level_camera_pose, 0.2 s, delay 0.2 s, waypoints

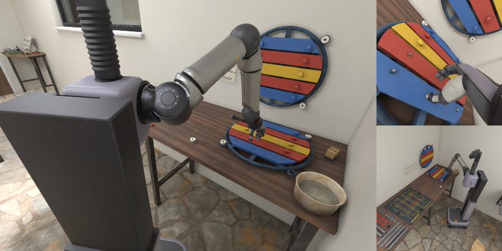R 317 511 729, 1 100 0, 78 0 62, 42, tips 13 12 104, 20 66 106, 5 67 106, -8 34 55. Base. Camera 594, 0 51 86, 100 0 0
R579628432501600500578500562042t500500500i500500500m500500500r500500500 B500500500

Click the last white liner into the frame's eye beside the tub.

R544628443500600500571500570042r500500499
